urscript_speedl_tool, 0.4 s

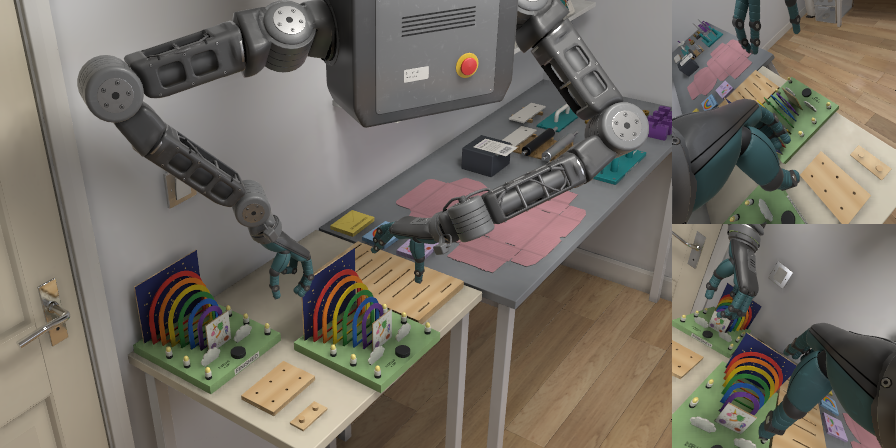R 101 989 1543, -25 95 19, -74 -32 60, 96, tips 15 -12 123, 21 102 125, 4 106 125, -12 107 122. L -125 1022 1492, -15 97 -20, -80 -24 -55, 40, tips 15 -19 124, 24 -74 125, 6 -74 125, -10 -40 66. Base. Camera 1244, -1 50 87, 100 3 0

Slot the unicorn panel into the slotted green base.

halt
